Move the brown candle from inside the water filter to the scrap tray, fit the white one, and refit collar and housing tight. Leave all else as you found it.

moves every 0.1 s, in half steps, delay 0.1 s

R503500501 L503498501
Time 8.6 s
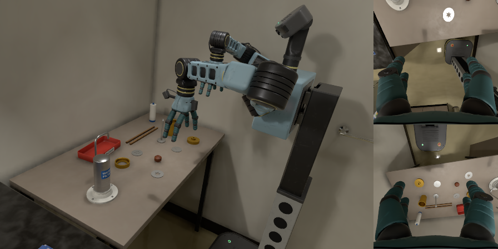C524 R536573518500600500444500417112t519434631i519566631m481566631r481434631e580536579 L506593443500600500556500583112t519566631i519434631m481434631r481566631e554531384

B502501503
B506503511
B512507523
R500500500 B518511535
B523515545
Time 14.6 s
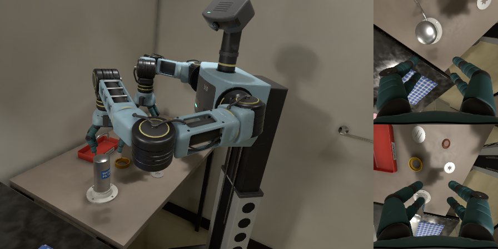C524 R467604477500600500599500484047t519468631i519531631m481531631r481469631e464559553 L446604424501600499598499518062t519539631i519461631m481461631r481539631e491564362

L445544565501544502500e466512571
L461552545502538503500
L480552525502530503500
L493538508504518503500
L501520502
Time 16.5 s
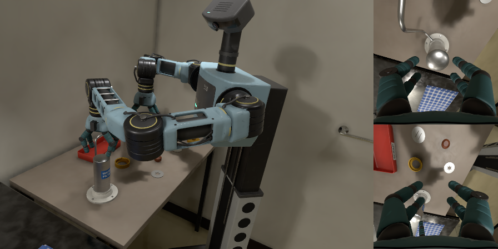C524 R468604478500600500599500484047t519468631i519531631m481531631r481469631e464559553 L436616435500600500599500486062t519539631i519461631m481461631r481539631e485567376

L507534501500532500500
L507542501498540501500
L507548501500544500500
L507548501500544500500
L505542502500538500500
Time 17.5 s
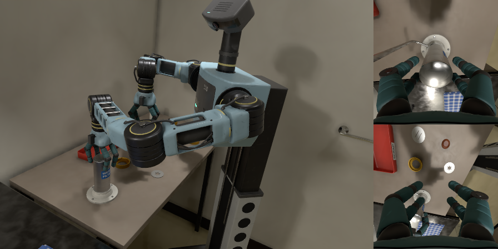C524 R468604478500600500599500484047t519468631i519531631m481531631r481469631e464559553 L438629436500600500585499448062t519539631i519461631m481461631r481539631e486572376

Lt500495500i500505500m500505500r500495500
hold
L503500498t500495500i500505500m500505500r500495500
L503500496501498502500t500495500i500505500m500505500r500495500
Lt500495500i500505500m500505500r500495500
L503498498500496500500t500495500i500505500m500505500r500495500
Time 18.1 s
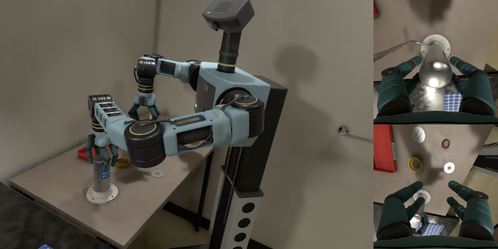C524 R468604478500600500599500484047t519468631i519531631m481531631r481469631e464559553 L438629436500600500585500448051t519533631i519466631m481466631r481534631e486572376

L502498499500492500500t500495500i500505500m500505500r500495500
L502498499500478500500t500500499i500501500m500501500r500495500
L502498499500442500500t500492498i500513497m500513497r500487497
L503498498500402500500t500474491i500537485m500537485r500464485
L503498501500374500500t500461481i500554466m500554466r500448466
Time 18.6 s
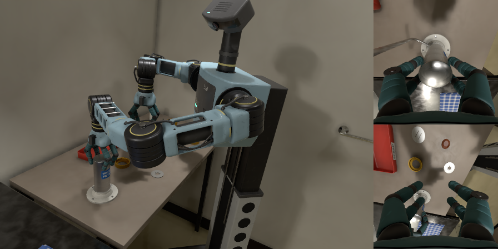C524 R468604478500600500599500484047t519468631i519531631m481531631r481469631e464559553 L438629435500600500591500460044t519530631i519470631m481469631r481529631e486572376

L503498501500362500500t500459478i500556459m500556460r500445459
L503496501501360502500
L502496499501360502500t499461479
L502496499501360502500e503520505
L502496499500360500500
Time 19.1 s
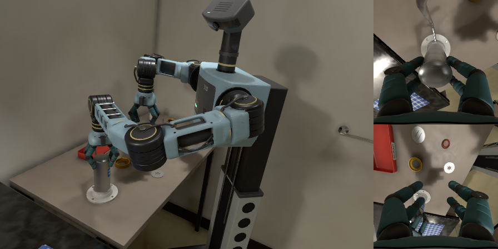C524 R468604477500600500599500484047t519468631i519531631m481531631r481469631e464559553 L438629435500600500585500552039t520526630i519472631m481472631r481527631e486574376

L502496499502360499500
L502496499503360501500
L502496499501360502500
L502496499501360502500
L502496499500360500500
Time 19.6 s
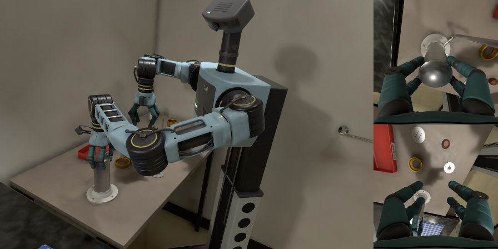C524 R468604478500600500599500484047t519468631i519531631m481531631r481469631e464559553 L438629436500600500499500600039t521526630i519472631m481473631r481527631e487578377

L502496499501360502500
L502496499501360502500e507524508
L503496498501360502500
L503496498501362502500
L503496498501362502500
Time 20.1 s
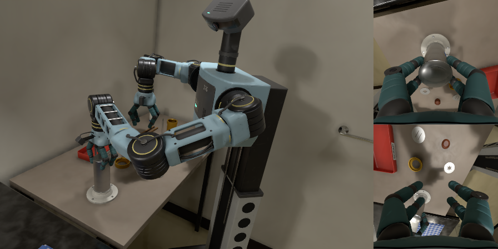C524 R468604478500600500599500484047t519468631i519531631m481531631r481469631e464559553 L438629436500600500414500551039t521526630i519471631m481473631r481527631e488582379

L503496498501362502500
L503496498501360502500
L503496498501360502500e504512507
L503496498500360500500
L503496498500360500500e500498500
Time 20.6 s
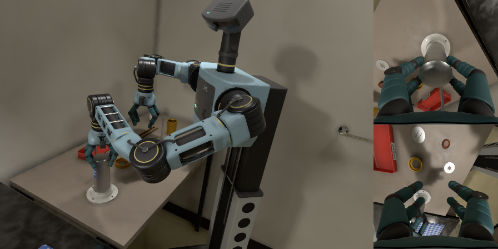C524 R468604478500600500599500484047t519468631i519531631m481531631r481469631e464559553 L437629436500600500412500453039t521526630i519472631m481473631r481527631e489587380

L504496500500360500500
L504496500500362500500
L504496500500368500500
L504496500500406500500t497462480i501555458m501554460r501446459
Li501555459m501554460r501446460
